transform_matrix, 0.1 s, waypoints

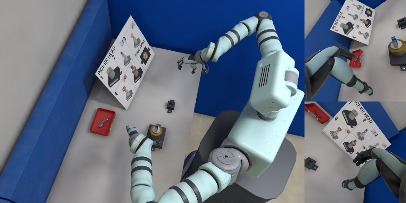R 416 -196 227, 0 0 -100, 99 17 0, 54, tips 13 6 104, 18 72 105, 4 72 106. L 410 254 227, 0 0 -100, -86 51 0, 81, tips 13 11 103, 18 -88 105, 4 -90 105. Base. Camera 117 615 1397, 25 -42 -87, -83 -56 3
right matrix: -0.167 0.986 0.002 0.416 0.986 0.167 0.000 -0.196 0.000 0.002 -1.000 0.227; gripper: 0.054; thumb: 0.013 0.006 0.104; index: 0.018 0.072 0.105; middle: 0.004 0.072 0.106
left matrix: -0.506 -0.863 0.003 0.410 -0.863 0.506 -0.002 0.254 0.000 -0.004 -1.000 0.227; gripper: 0.081; thumb: 0.013 0.011 0.103; index: 0.018 -0.088 0.105; middle: 0.004 -0.090 0.105
base: 0.000 0.000 0.000

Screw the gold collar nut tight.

done
